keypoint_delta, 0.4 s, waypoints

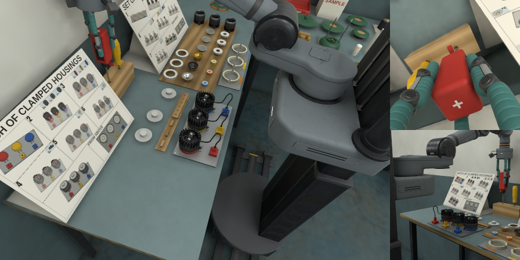R -249 501 720, 0 100 1, 2 1 -100, 47. Base. Camera 1521, 8 78 62, 99 -10 0

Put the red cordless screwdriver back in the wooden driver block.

R502508500499500486499500513 B500500500
